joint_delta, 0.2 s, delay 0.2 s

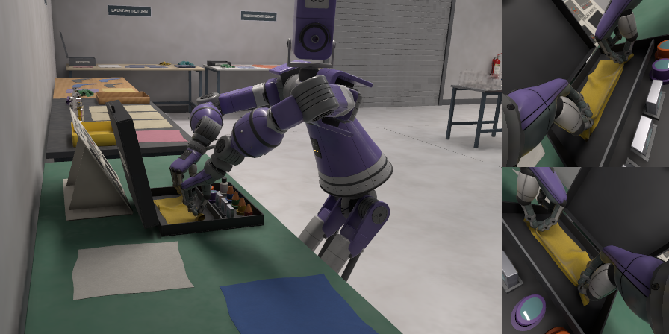R joints 98 34 -90 111 39 -67 64, 505 -13 35, 0 0 -100, 93 38 0, 0, tips 18 41 123, 23 50 123, 8 47 126, -10 43 56. L joints -45 131 43 111 56 -24 51, 510 162 35, 0 0 -100, -83 56 0, 0, tips 17 -38 123, 23 -52 124, 8 -46 125, -10 -43 56. Torso joints 430. Base. Camera 843 1492 556, -34 -90 -27, -94 34 3

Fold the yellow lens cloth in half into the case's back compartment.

R487500487502480507513501t499508497i500498499m498493496r500500500 L464488520504462490515500t499490497i500502499m498506496r500500501 T503 B500500500
